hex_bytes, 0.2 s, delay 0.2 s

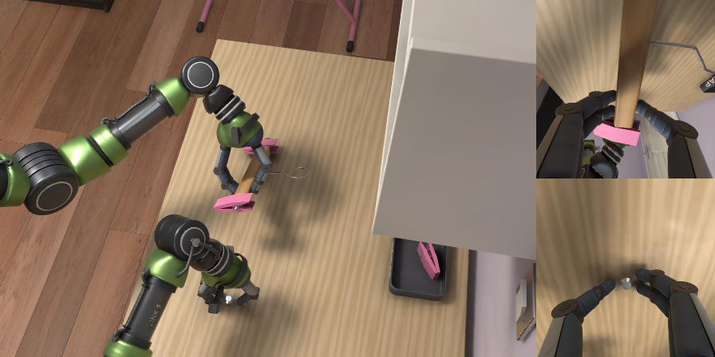R -95 1290 601, 0 100 0, -99 0 16, 27, tips 0 -23 145, 12 22 147, -12 22 147. L -64 1179 793, 6 81 -58, 98 -15 -10, 22, tips 0 20 145, 12 -18 146, -12 -19 146. Base. Camera 1308, -1 82 57, 100 1 0

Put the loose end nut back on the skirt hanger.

8047F87FF81D7FF7FFD588008107FF8007F37FF8007E27FF800800800800800800F12800800800800800800800800800800800800
